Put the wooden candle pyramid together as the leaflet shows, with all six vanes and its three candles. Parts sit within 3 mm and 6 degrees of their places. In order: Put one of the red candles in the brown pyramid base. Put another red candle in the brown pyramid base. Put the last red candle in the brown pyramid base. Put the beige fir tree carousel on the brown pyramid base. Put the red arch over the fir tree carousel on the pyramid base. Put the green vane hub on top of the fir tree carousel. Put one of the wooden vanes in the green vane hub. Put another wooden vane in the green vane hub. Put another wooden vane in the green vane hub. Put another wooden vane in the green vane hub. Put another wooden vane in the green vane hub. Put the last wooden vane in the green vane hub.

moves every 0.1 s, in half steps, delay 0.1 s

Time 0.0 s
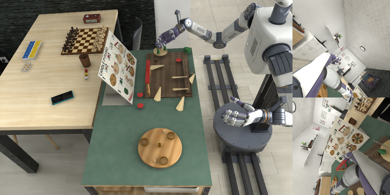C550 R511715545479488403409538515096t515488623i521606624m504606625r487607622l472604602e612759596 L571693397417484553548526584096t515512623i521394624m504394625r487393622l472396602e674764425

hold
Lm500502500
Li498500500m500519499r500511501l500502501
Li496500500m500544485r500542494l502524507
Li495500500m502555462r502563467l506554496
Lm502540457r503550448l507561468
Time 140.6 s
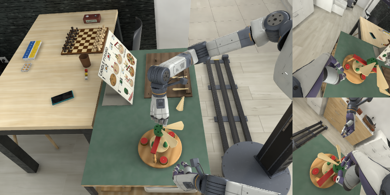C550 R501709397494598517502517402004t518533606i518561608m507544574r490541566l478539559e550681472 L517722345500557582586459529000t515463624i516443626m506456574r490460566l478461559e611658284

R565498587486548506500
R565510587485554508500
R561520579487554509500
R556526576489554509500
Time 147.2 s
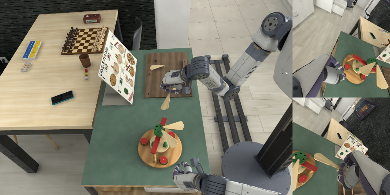C550 R510695420497599510408493539000t518538606i519554608m507545564r490542557l478541552e580712437 L517722345500557582586459529000t515463624i516443626m506456574r490460566l478461559e611658284

R453488395491502493500e458446442
R455506400491504493500e457454475
R461532416491504495500e462468502
R468554431491502495500e470482517
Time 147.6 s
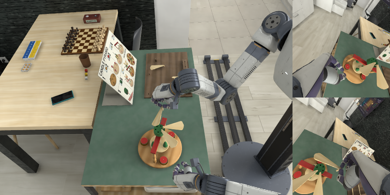C550 R500694397503600505409501541000t518538606i519554608m507545564r490542557l478541552e571701423 L517722345500557582586459529000t515463624i516443626m506456574r490460566l478461559e611658284

R478576452493502496500e481498530
R484592468493502496500e488508542
R492588485493502496500e497514539
R497564497e508518523
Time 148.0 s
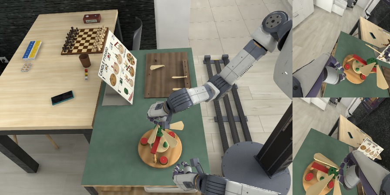C550 R496710387507600501410506543000t518538606i519554608m507545564r490542557l478541552e566698428 L517722345500557582586459529000t515463624i516443626m506456574r490460566l478461559e611658284

R500540500e509514511
hold
hold
R501502502499500502500
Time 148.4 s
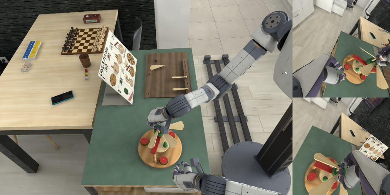C550 R495717386507600499410507543000t518538606i519554608m507545564r490542557l478541552e567701431 L517722345500557582587459529000t515463624i516443626m506456574r490460566l478461559e611658284

R501502502500500508500
R501502502502500515500
R504500501503500518500
R504500501503500518500
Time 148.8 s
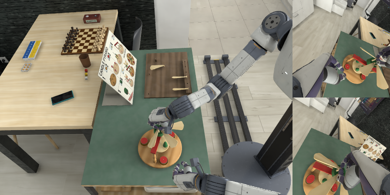C550 R495717387500600500410500543000t518538606i519554608m507545564r490542557l478541552e569703433 L517722345500557582586459529000t515463624i516443626m506456574r490460566l478461559e611658284

R503502503503500519500
R501500502501500517500
R502502501501500511500
R500500500
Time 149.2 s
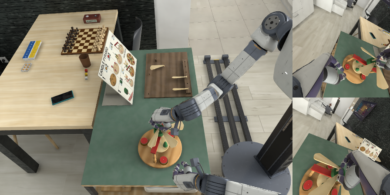C550 R496717387487599502410487543000t518538606i519554608m507545564r490542557l478541552e572706436 L517722345500557582586459529000t515463624i516443626m506456574r490460566l478461559e611658284

hold
hold
R500502500
R500504500
R500504500
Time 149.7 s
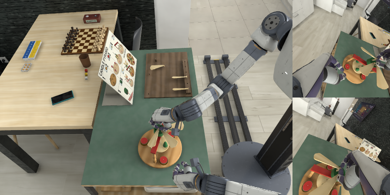C550 R496717387486599502411487543000t518538606i519554608m507545564r490542557l478541552e572706436 L517722345500557582586459529000t515463624i516443626m506456574r490460566l478461559e611658284

hold
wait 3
R498500499
hold
hold
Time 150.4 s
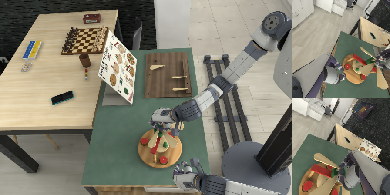C550 R495718387486599502411487543000t518538606i519554608m507545564r490542557l478541552e572706436 L517722345500557582586459529000t515463624i516443626m506456574r490460566l478461559e611658284

hold
R500502500
hold
R500504500
hold
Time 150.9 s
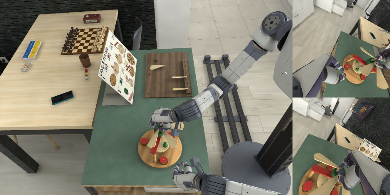C550 R495718387486599502411487543000t518538606i519554608m507545564r490542557l478541552e572706436 L517722345500557582586459529000t515463624i516443626m506456574r490460566l478461559e611658284

hold
hold
hold
hold
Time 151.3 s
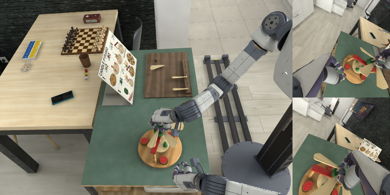C550 R495719387486599502411487543000t518538606i519554608m507545564r490542557l478541552e572706436 L517722345500557582586459529000t515463624i516443626m506456574r490460566l478461559e611658284

hold
hold
R502504501500494500500
R502508501500486500500
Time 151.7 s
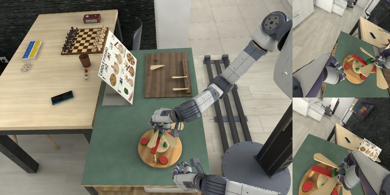C550 R495719387486599502410487542000t518538606i519554608m507545564r490542557l478541552e572706436 L517722345500557582586459529000t515463624i516443626m506456574r490460566l478461559e611658284

R502508501500474500500
R503502503500464500500t501502499e494506552
R505500504500462500500t501501500i501498499m500500501r499500501l500500501e484498566
R505500504500466500500m500499502r500500502l501499502e480492563
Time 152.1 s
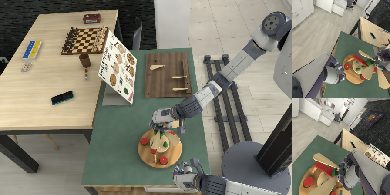C550 R496720387486599499403486522000t518537606i519554608m507545564r490542557l478541552e572708443 L517722345500557582586459529000t515463624i516443626m506456574r490460566l478461559e611658284

R504500501498468499500m500499503
R504500501498468499500t500502499i500497498
R503500503500468500500r500499501l500500501
R503500503500468500500
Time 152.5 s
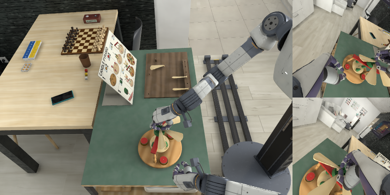C550 R497720387487599496401486498000t518537606i519554608m507544567r490542559l479540554e570707454 L517722345500557582586459529000t515463624i516443626m506456574r490460566l478461559e611658284

R503500503498468499500i500498499
R503500505498466499500
R501500504500464500500e492488543
R501500502500464500500
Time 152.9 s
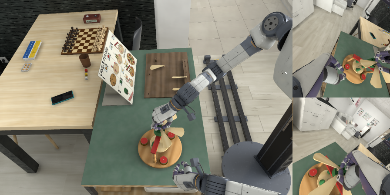C550 R498720388488599492405487473000t518537606i519554608m507544567r490541560l479540554e570707462 L517722345500557582586459529000t515463624i516443626m506456574r490460566l478461559e611658284

R503500505500464500500
R503500505498462499500
R501500504498462499500
R500500506500462500500
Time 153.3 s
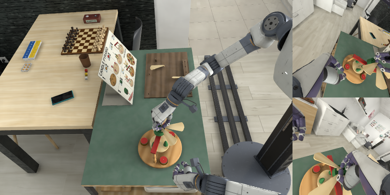C550 R498720389491599489416486447000t518537606i519554608m507544567r490541560l479540554e568704470 L517722345500557582586459529000t515463624i516443626m506456574r490460566l478461559e611658284

R500500506500462500500
R501500504498462499500
R501500504498460499500
R500500506500460500500
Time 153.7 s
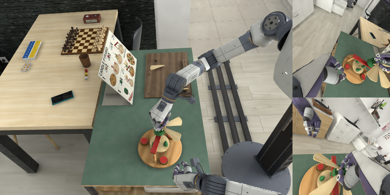C550 R499720390494599487435486425000t518537606i519554608m507544567r490541560l479540554e565700476 L517722345500557582586459529000t515463624i516443626m506456574r490460566l478461559e611658284

R500500506500460500500
R500500506500464500500
R499500504500478500500
R500500500
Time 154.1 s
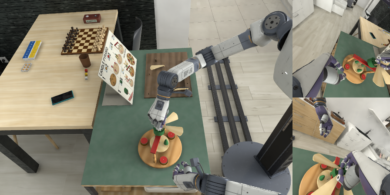C550 R499720391498599486458486410000t518537606i519554608m507544567r490541560l479540554e562695479 L517722345500557582586459529000t515463624i516443626m506456574r490460566l478461559e611658284

hold
hold
Rt500501500
R500498500i500499500
Rt500499500i500501500
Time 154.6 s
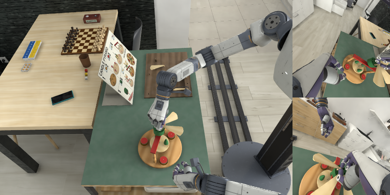C550 R499720391498599486459486410000t518537606i519554608m507544567r490541560l479540554e561695478 L517722345500557582586459529000t515463624i516443626m506456574r490460566l478461559e611658284

R500496500502498499500t500497500i500503500
R501490502511496499500t500495500i499504499
R503486503520494502500t500497500
R508488508525492501500t500499500i500504500m500500502r500500502l500500502
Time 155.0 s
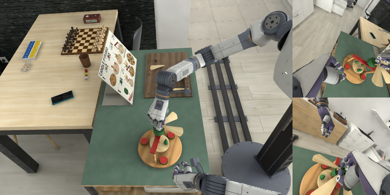C550 R499719391499599489460490409001t518534606i518557608m507544567r490541560l479540554e560694478 L517722345500557582586459529000t515463624i516443626m506456574r490460566l478461559e611658284

R511496511525492501500i500502500m500499503r500499503l500499503
R507504510516496500500m499500505r500499504l500499504
R503510505508498500500m499500504
R499512502r500500502
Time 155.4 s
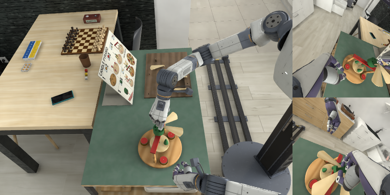C550 R501718394498600505464504407003t518533606i518560608m507543571r490540563l478539557e557690476 L517722345500557582586459529000t515463624i516443626m506456574r490460566l478461559e611658284

R500514500m500500502
R500514500r500500501
hold
Ri499501501
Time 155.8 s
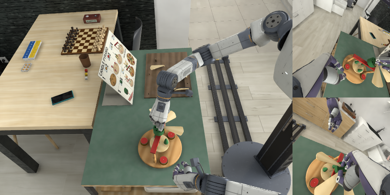C550 R501720394498600507465505407003t518533606i518560607m506543574r490540565l478539559e557690476 L517722345500557582586459529000t515463624i516443626m506456574r490460566l478461559e611658284

hold
R500498500
R499478502
R498458506500504500500
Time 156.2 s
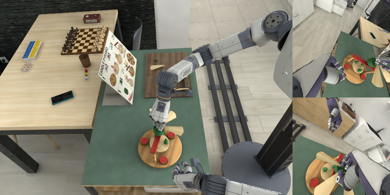C550 R501719394498600507465506407004t518533606i518561608m506543574r490540565l478539559e557690476 L517722345500557582586459529000t515463624i516443626m506456574r490460566l478461559e611658284

R499452518499510502500
R502458538499518502500
R501472569497528503500l501500501
R502486596496538505500
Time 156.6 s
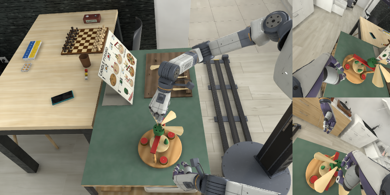C550 R501710400497600506455504411004t518533606i518561608m506543574r490540565l478539559e556688480 L517722345500557582586459529000t515463624i516443626m506456574r490460566l478461559e611658284

R502500611496546505500
R503508615496552507500
R503514609495554509500
R504518605498554508500
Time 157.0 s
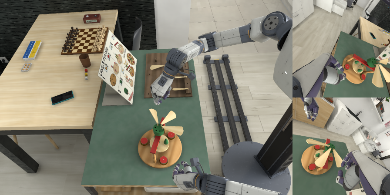C550 R501710424494600504427498432004t518533606i518561608m506543574r490540566l479539560e567687499 L517722345500557582586459529000t515463624i516443626m506456574r490460566l478461559e611658284

R503522601500554508500
R503524594502554509500
R503524592502554509500
R502524590502554509500
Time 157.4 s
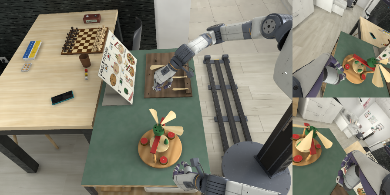C550 R502715446489599507406492468004t518533606i518561608m506543574r490540566l479539560e580686513 L517722345499557582586459529000t515463624i516443626m506456574r490460566l478461559e611658284

R502526588504554509500
R503528586504554507500
R503528586506554508500
R503530586506556508500
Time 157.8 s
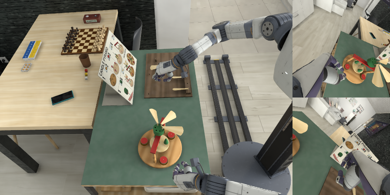C550 R502720465487598513401486507004t518533606i518561608m506543574r490540566l479539560e588686518 L517722345499557582586459529000t515463624i516443626m506456574r490460566l478461559e611658284

R501532584507554506500
R503534586507556504500
R503534586509556505500
R503536586509556505500
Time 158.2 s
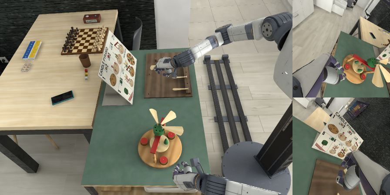C550 R502726485489597523413480545004t518533606i518561608m506543574r490540566l479539560e593691517 L517722345500557582586459529000t515463624i516443626m506456574r490460566l478461559e611658284

R502538588510556503500
R502540588510556503500e489518478
R502542590510554503500
R501546594510554501500
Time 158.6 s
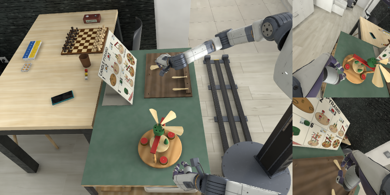C550 R503734504497595532439473575004t518533606i518561608m506543574r490540566l479539560e593695513 L517722345499557582586459529000t515463624i516443626m506456574r490460566l478461559e611658284

R502552598511556499500
R503556599509556498500
R505562599509552498500
R507566593509546498500
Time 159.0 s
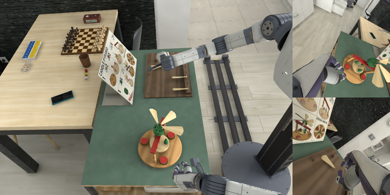C550 R504745526511593536474468591004t518533606i518561608m506543574r490540566l479539560e588699506 L517722345499557582586459529000t515463624i516443626m506456574r490460566l478461559e611658284

R509562571507536498500
R510550546505526497500
R505528520
R501510502
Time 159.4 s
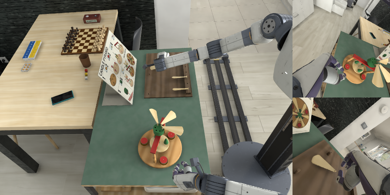C550 R507757541522591536496463593004t518533606i518561608m506543574r490540566l479539560e579699498 L517722345500557582586459529000t515463624i516443626m506456574r490460566l478461559e611658284

R501502498500500500500
hold
hold
hold
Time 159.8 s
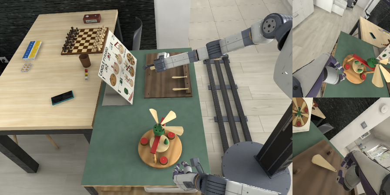C550 R507757540522591537496463593004t518533606i518561608m506543574r490540566l479539560e578699497 L517722345500557582587459529000t515463624i516443626m506456574r490460566l478461559e611658284

hold
R502516507
R505534512499498502500
R505536512
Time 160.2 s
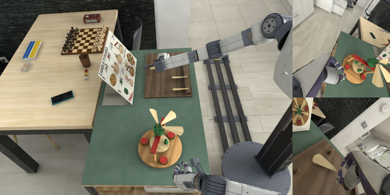C550 R507760541521591537496463593004t518533606i518561608m506543574r490540566l479539560e577699496 L517722345500557582586459529000t515463624i516443626m506456574r490460566l478461559e611658284

R506526510
R503514505
hold
hold
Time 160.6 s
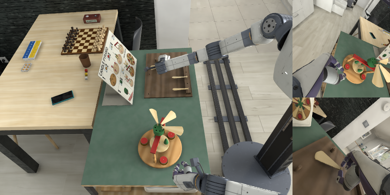C550 R508764543521591537496464593004t518533606i518561608m506543574r490540566l479539560e577700495 L517722345500557582586459529000t515463624i516443626m506456574r490460566l478461559e611658284

hold
Rt500505500i501495500
hold
Ri501494500
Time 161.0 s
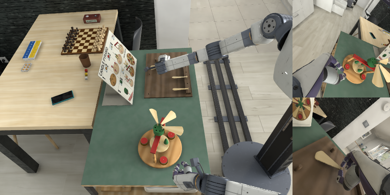C550 R508764543520591537496464593001t518535606i518559608m506543574r490540566l479539560e577700495 L517722345500557582586459529000t515463624i516443626m506456574r490460566l478461559e611658284

Rt500498500i500499499
Rt500499499i500498498m500500499l500500499
Rt500501498i500497498m500500497r500500497l500500497
hold
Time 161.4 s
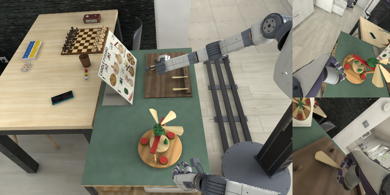C550 R508764543520591537496464593000t518535606i519556607m506543573r490540566l479539559e577700495 L517722345500557582586459529000t515463624i516443626m506456574r490460566l478461559e611658284

Rt500503498i500497499m500500497r500500497l500500497
Rt500503499m500500497r500500497l500500498
Rm500500497l500500498
Rt500503499m500500497r500500497l500501498
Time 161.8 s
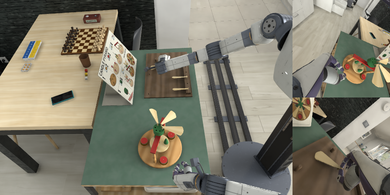C550 R508764543520591537496464593000t518536605i519555607m506543569r491540561l479539556e577700495 L517722345500557582586459529000t515463624i516443626m506456574r490460566l478461559e611658284

R500488500i500497499m500500497l501501498
R499466498499496502500m500500497r499501498l500501498
R499438489498490501500m500501498e535490547
R500410477496484501500t501503499i501497499l500501499
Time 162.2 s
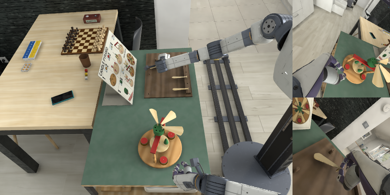C550 R507759542519591537494464593000t518537605i519554607m506543566r490540559l479541553e579700497 L517722345500557582586459529000t515463624i516443626m506456574r490460566l478461559e611658284

R501400459493476502500m500501499r500501499
R498402439493472502500
R496412424491470502500t500503499r500502499
R495422413489468501500
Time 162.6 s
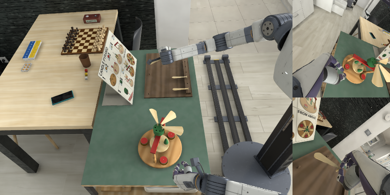C550 R507739532511593535477468592000t518538605i519554608m506545564r490541558l478541553e588697509 L517722345500557582587459529000t515463624i516443626m506456574r490460566l478461559e611658284

R496432403489466501500e508486517
R495440399490466499500e497488510
R494446396488464499500
R492452394488462499500
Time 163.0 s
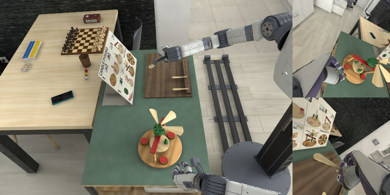C550 R506724511502595530455474585000t518538605i519554608m506545564r490543557l478541552e591694513 L517722345500557582586459529000t515463624i516443626m506456574r490460566l478461559e611658284

R491460392488460499500
R492462388488460499500
R492466390488460497500e472502480
R492470390487460494500e467502476
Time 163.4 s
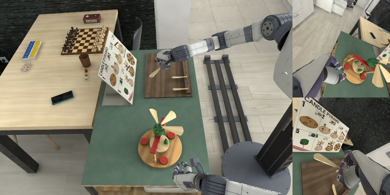C550 R504715486495598521431481570000t518538605i519554608m506545564r490543557l478541552e587695510 L517722345500557582586459529000t515463624i516443626m506456574r490460566l478461559e611658284

R492474388487458494500e466506467
R491478385489458495500e463510461
R491480385489460495500e461508454
R489482385490460493500
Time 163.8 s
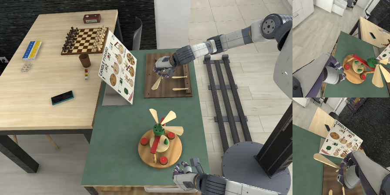C550 R502710461494599512412489546000t518538605i519554608m506545564r490543557l478541552e580696503 L517722345500557582586459529000t515463624i516443626m506456574r490460566l478461559e611658284

R491484385490460491500
R491488383490460491500
R489492383492462492500
R489494383492464492500
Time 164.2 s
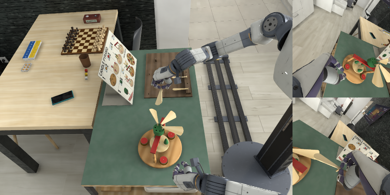C550 R500707436499600504402498519000t518538605i519554608m506545564r490543557l478541552e571697491 L517722345500557582586459529000t515463624i516443626m506456574r490460566l478461559e611658284

R489496385494466492500
R491502385494468492500
R491508385493470494500
R491514385495472495500
